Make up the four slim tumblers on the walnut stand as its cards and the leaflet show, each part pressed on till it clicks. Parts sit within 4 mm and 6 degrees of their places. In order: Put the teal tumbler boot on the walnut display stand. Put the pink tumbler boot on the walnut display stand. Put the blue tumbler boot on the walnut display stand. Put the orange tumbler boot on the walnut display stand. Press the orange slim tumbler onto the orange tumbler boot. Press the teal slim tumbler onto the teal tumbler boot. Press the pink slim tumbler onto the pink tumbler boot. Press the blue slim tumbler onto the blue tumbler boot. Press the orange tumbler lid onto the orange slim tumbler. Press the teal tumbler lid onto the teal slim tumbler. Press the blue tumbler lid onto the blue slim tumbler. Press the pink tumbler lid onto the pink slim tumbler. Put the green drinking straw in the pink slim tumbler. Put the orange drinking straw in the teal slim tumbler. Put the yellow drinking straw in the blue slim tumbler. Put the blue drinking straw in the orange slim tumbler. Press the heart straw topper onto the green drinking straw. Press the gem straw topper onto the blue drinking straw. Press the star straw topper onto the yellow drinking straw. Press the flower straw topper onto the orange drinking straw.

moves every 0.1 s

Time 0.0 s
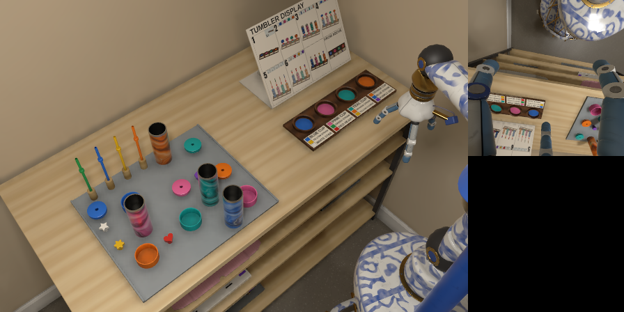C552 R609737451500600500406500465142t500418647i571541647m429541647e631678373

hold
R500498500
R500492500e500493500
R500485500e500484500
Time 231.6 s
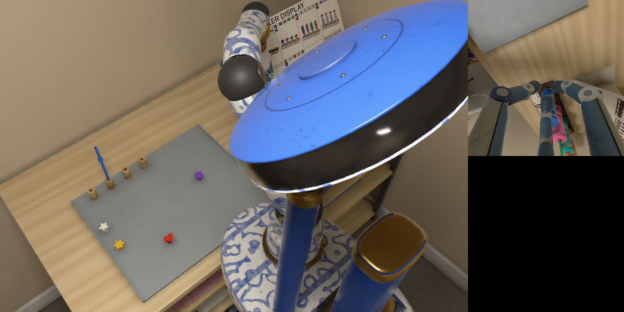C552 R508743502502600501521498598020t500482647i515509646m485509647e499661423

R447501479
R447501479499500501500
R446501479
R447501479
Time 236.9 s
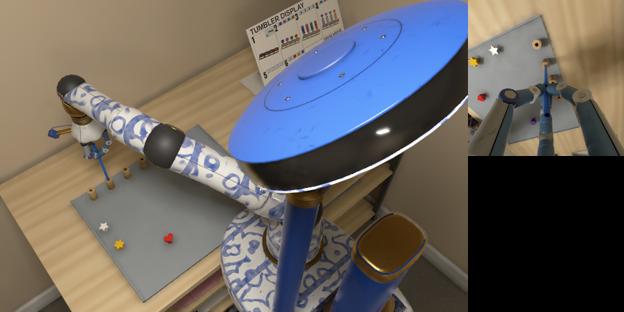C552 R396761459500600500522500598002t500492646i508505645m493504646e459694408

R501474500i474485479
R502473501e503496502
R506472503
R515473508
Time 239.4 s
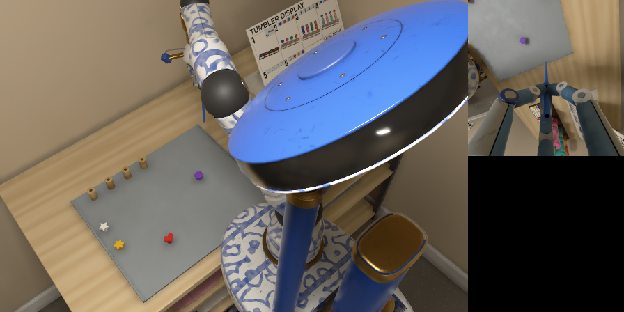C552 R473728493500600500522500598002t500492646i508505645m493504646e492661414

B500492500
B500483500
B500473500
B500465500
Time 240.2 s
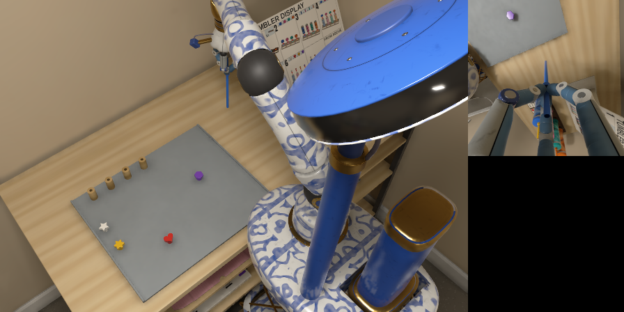C552 R493728510500600500522500598002t500492646i508505645m493504646e513661431

B500440500
B500441500
B500444500
B500447500
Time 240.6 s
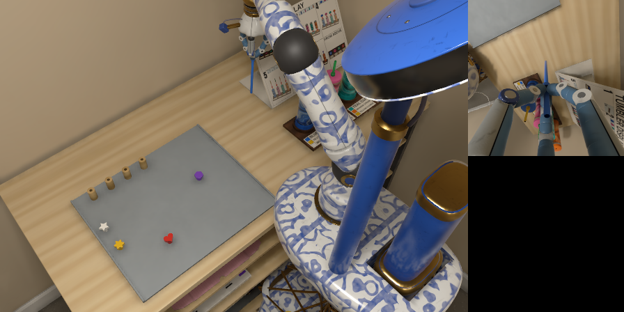C552 R512728526500600500522500598002t500492646i508505645m493504646e532661447

B500450500
B500456500
Rt500520487m527484477 B500464500
B500472500
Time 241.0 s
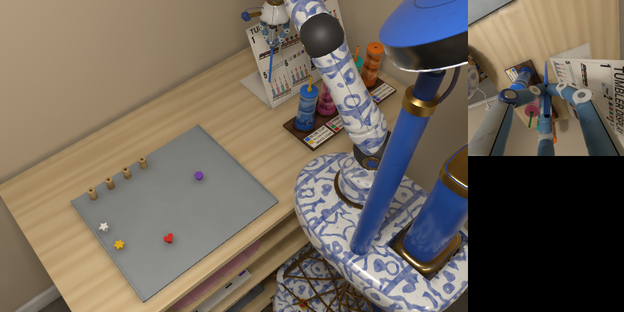C552 R527728538500600500522500598002t500492646i508505645m493504646e546661459

B500483500
B500492500
hold
hold
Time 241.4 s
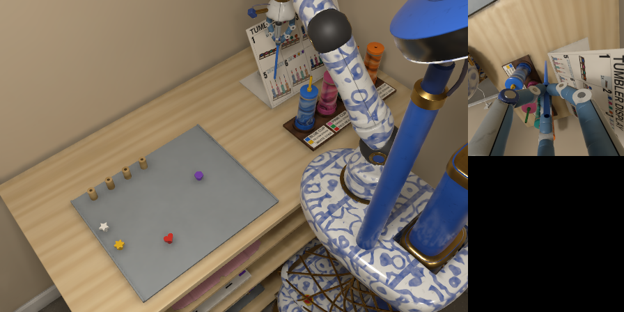C552 R530728541500600500522500598002t500492646i508505645m493504646e550661462

hold
R511498504
R523496509
R535494513
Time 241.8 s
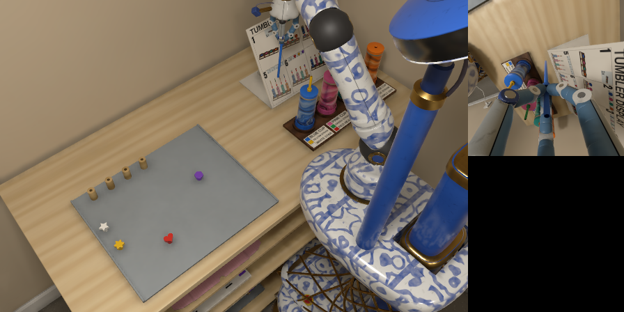C552 R535727543500600500522500598002t500492646i508505645m493504646e551661463

R542493516
R546492518
R549491519
R549491519
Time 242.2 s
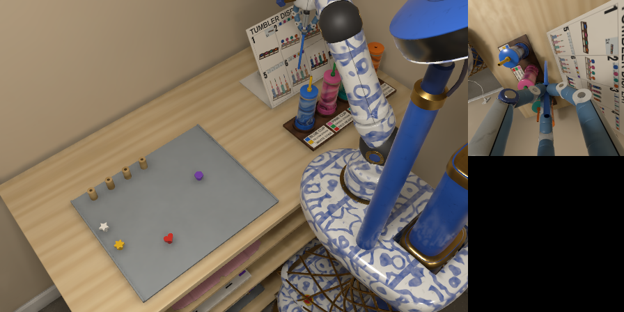C552 R551724549500600500522500598002t500492646i508505645m493504646e557660469

R549491518
R549491518e511505520
R550490518e511507522
R549490518
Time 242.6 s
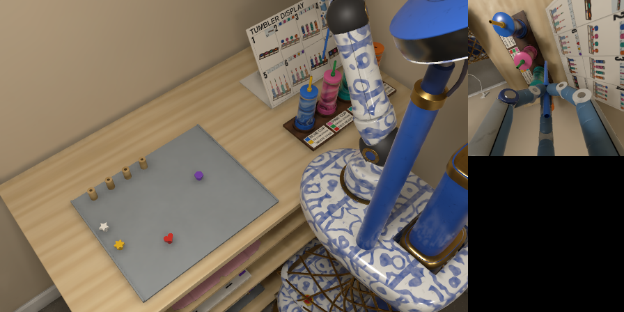C552 R574720558500600500522500598002t500492646i508505645m493504646e563662477

R549490518501500499500
R549490518
R549491518
R550491518
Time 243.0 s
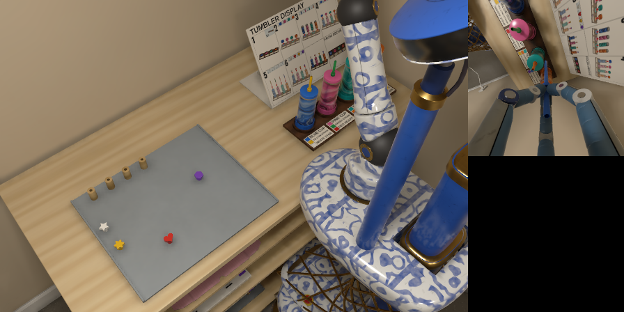C552 R595716565500600500522500598002t500492646i508505645m493504646e572666488

R548492517
R545494515
R540496514
R531500511
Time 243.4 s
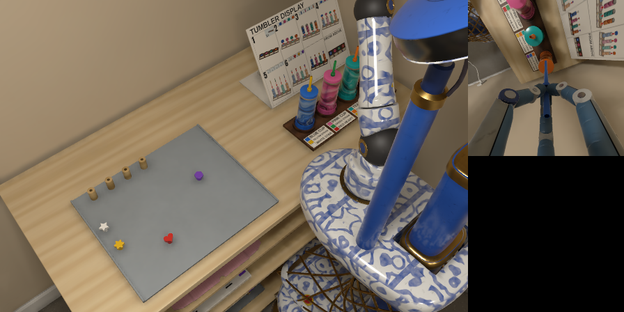C552 R612713571500600500522500598002t500492646i508505645m493504646e585673499

R521504508
R510503504
hold
hold
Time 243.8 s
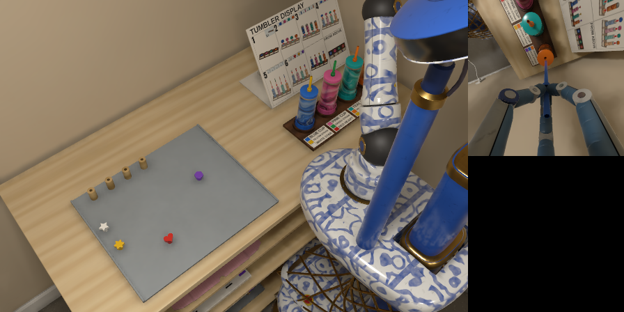C552 R620714574500600501522499598002t500492646i508505645m493504646e590676502

R501500500501500498500
R502502500501500497500
R502502500501500497500
R502501499
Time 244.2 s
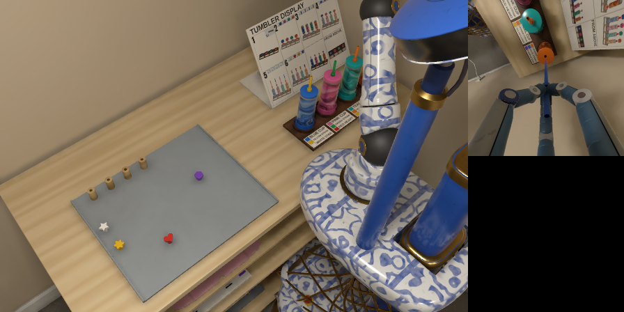C552 R621715574503600501521498598002t500492646i508505645m493504646e588675501

hold
R500500500500500499500
R500500500
hold
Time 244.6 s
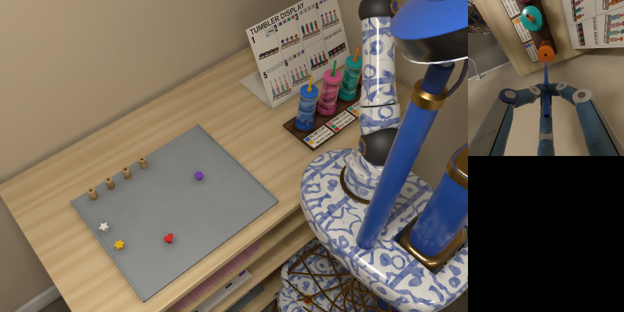C552 R621715574505600502521497598002t500492646i508505645m493504646e587674501

R500501499
R498508499500500501500
R496516499500500502500
R496518499e490500499
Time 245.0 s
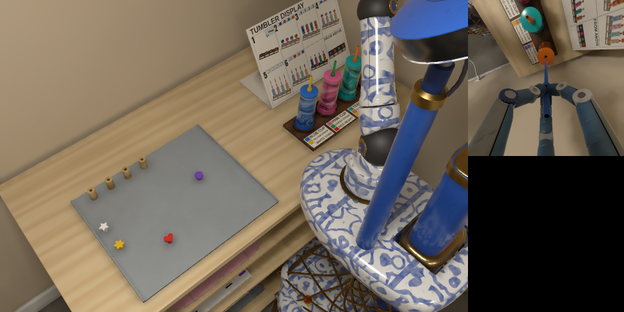C552 R620719574503600502522498598002t500492646i508505645m493504646e586674500

R497515499500500501500e491501500
R498513499
R500510499
R500506500
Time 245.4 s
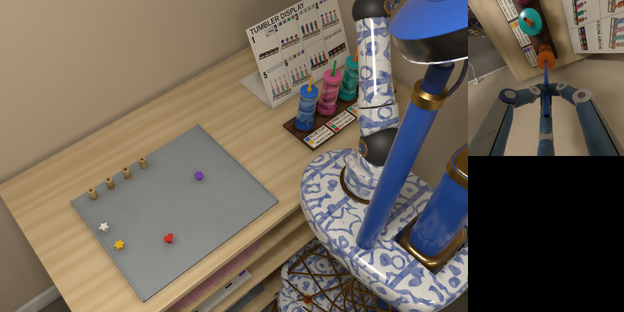C552 R620724573502600502522498598002t500492646i508505645m493504646e583674500

hold
hold
hold
R500514500
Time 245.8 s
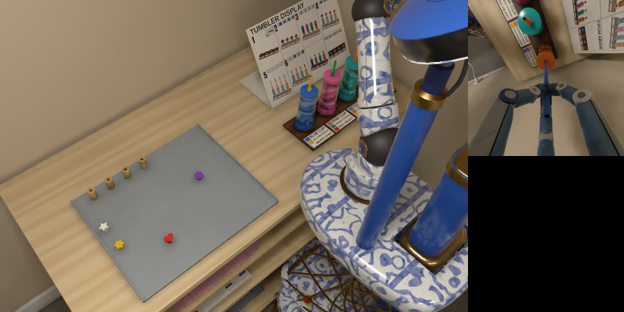C552 R619725574502600502522498598002t500492646i508505645m493504646e583674500

R500528500
R500539500
R500543500
R500545500
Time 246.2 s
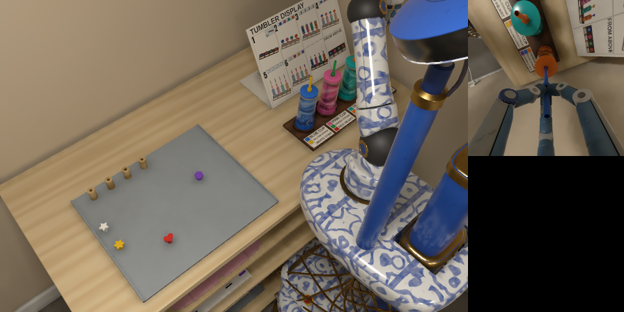C552 R620740573502600502522498598002t500492646i508505645m493504646e580675501

R500543500
R500536500
R500528500e494509507
R500520500
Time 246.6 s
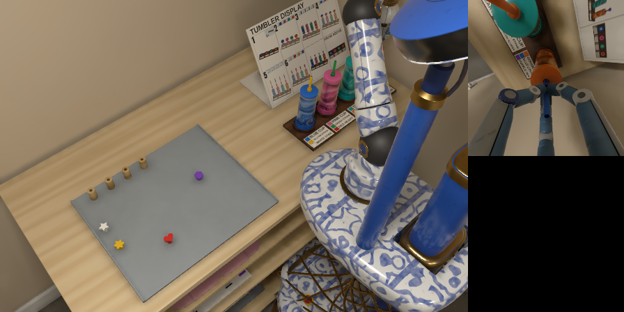C552 R620756573502600501522498598002t500492646i508505645m493504646e578679504

R500513500
R500510500m528485477
R500513500
R500513500
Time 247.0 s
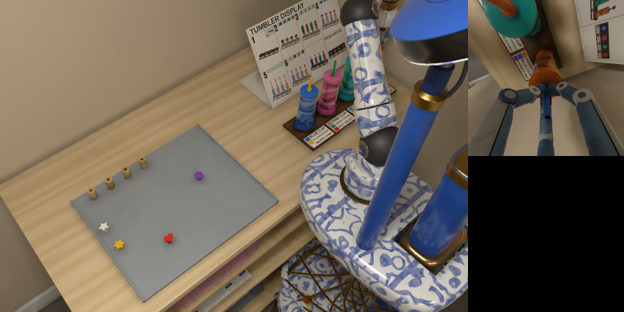C552 R619758573502600503521497598002t500492646i508505645m493504646e577679504

hold
hold
R500506501t500516490i480488486m521488484
R500501501t500506497i493496496m508495495
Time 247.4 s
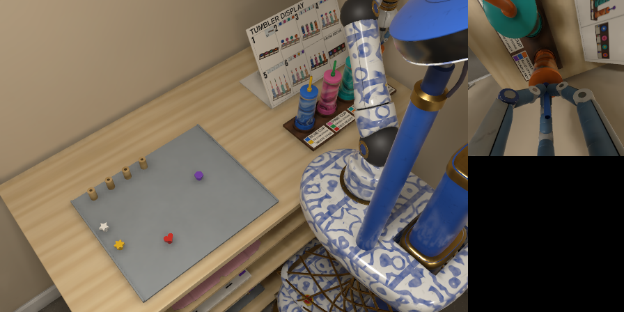C552 R619758573502600502522497598002t500491645i508505645m493504646e577679504

R500500501t500499500i501500500m499500500
Rt500499500m499501500
Rt500498500i501501500m499501500
R501499500t500498500i501501500m498501500
R501488500t500494500i505503500m494504500
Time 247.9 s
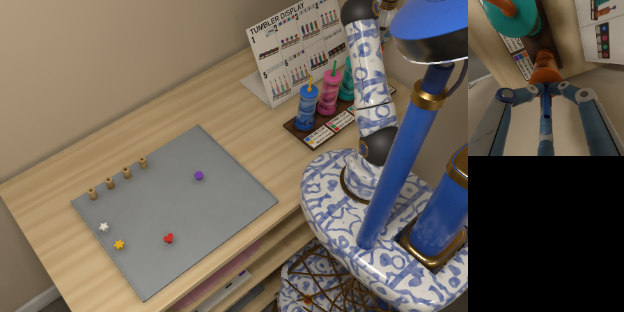C552 R620758574502600502522498598008t500488646i511507645m491505646e577679504

R500476500t500487500i512507501m488507500
R500469499t500487500i512507501m487507500
R499468499i508505501
R497471496t500496501
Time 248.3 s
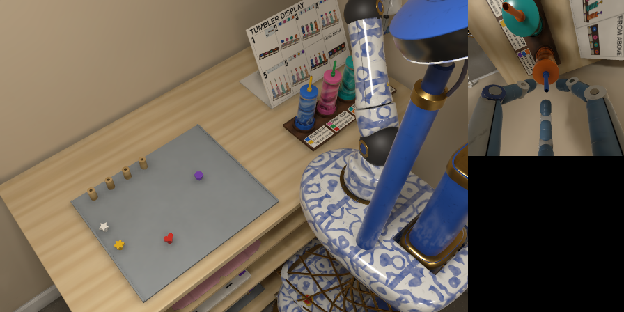C552 R619745573502600502522498598035t500475646i522513646m478512646e578676502

R492476492499498500500
R481483482499495500500i501500500
R471488473500492500500e480477470
R463492465500489500500e478473462
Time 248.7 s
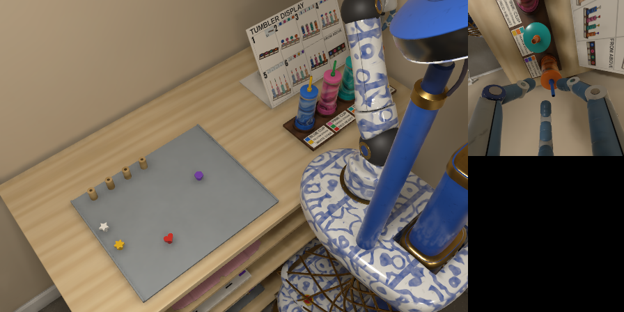C552 R610738565502600502513497599037t500474647i523513646m477513646e574669493

R460495462499487500500e482473457
R459498460498487500500
R458499459498487500500
R458500460499487500500
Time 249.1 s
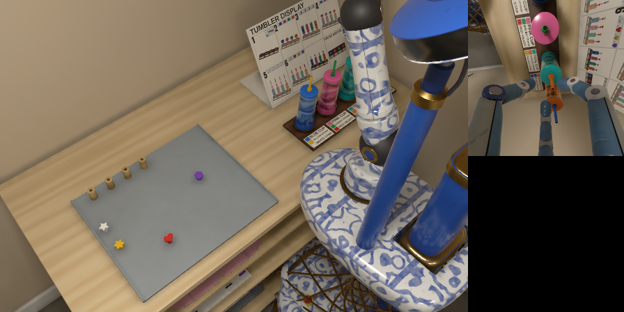C552 R593737548502600502494498600037t500474647i523513646m477513646e569657473

R458501460499487500500
R458501460498487500500
R458502460498487500500
R458502460499487501500
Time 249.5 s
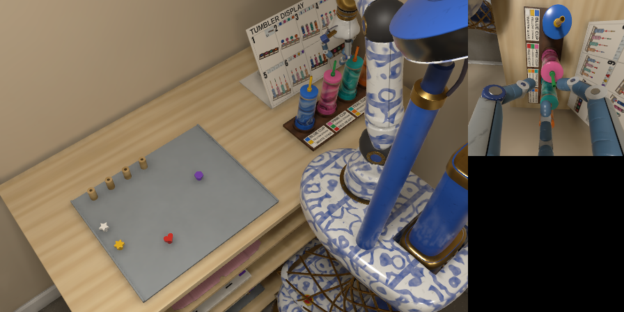C552 R575738531502600502475499597037t500474647i523513646m477513646e577650455

R459503460499487501500
R458504460499487500500
R457505460498488500500
R458505460498488501500
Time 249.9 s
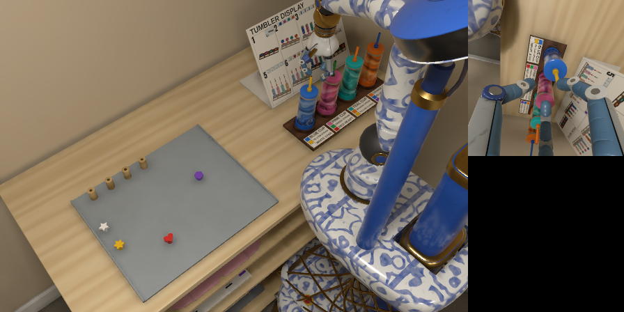C552 R558740514502600502458499591037t500474647i523513646m477513646e591647447

R458506460499487501500
R458507460499487501500
R458508460499487500500
R458510460499487500500
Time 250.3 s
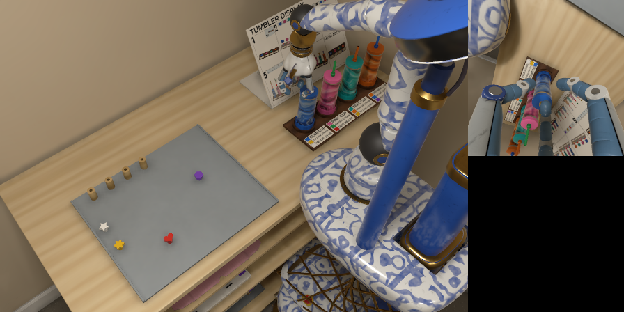C552 R540743498502600502441500581037t500474647i523513646m477513646e593647445

R458511460499487501500
R459513460499487501500
R459514461499487501500
R458514461498487501500
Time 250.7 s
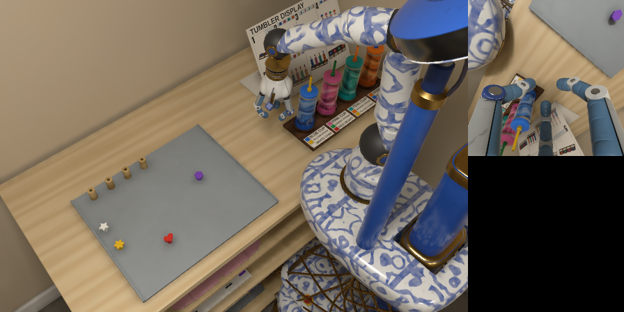C552 R523749481502600502427500568037t500474647i523513646m477513646e586647444

R459514461498487501500
R460516462499487501500
R459517462499487501500e466506488
R459517461499487501500e464508485
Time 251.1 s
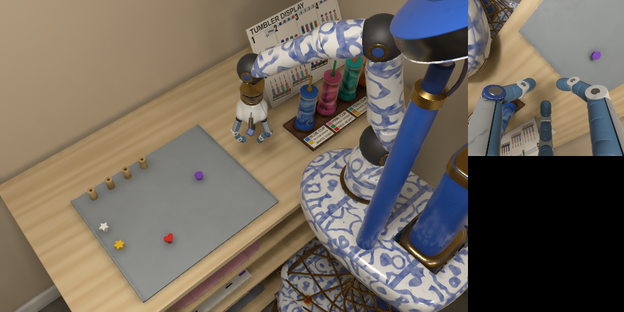C552 R508754467502600501416501555037t500474647i523513646m477513646e572649441

R459517461499487501500
R459518462499487501500
R460519462499487501500
R460519462499487501500
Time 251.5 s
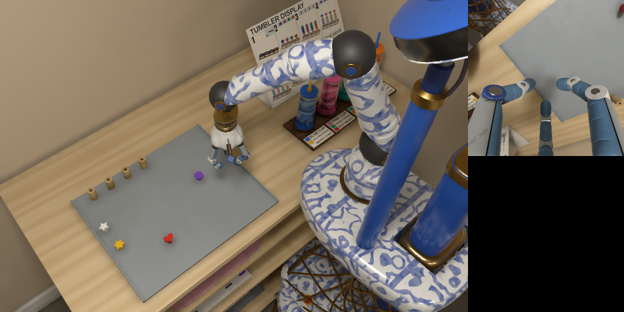C552 R489763449502600501407501536037t500474647i523513646m477513646e557654434

R460519462499487501500
R460519462499487502500
R460519462499487502500
R460520462499487501500e467526483
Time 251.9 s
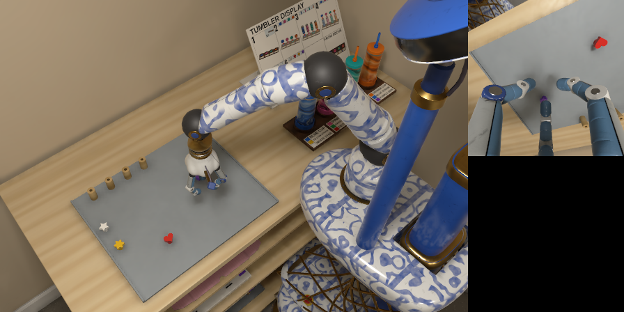C552 R473770433501600501402501518037t500474647i523513646m477513646e543663429

R460521462499487501500e468529482
R460522462500487501500
R461524464500487501500
R464528467499487501500
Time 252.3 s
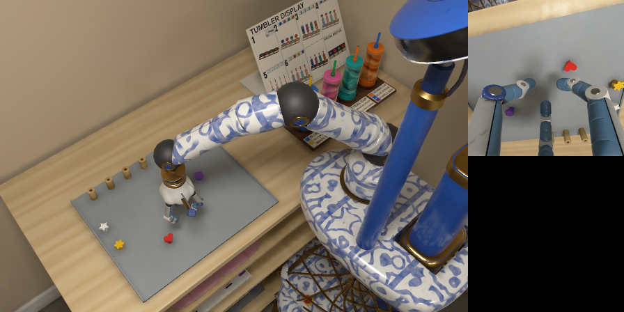C552 R457780417501600501400501499037t500474647i523513646m477513646e529676421

R468532471499488501500
R477532479499492502500
R487529488499495502500
R494518495
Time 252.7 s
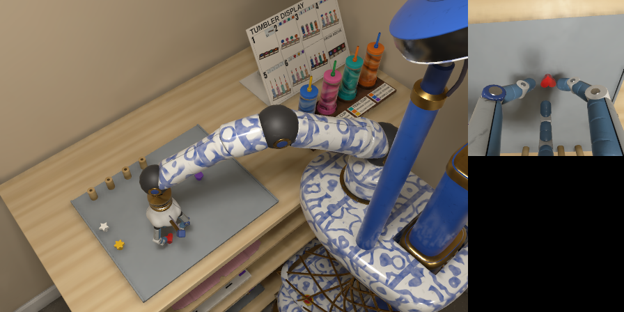C552 R449792410501600501401501488037t500474647i523513646m477513646e520690418

R498507499
hold
hold
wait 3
R501500501
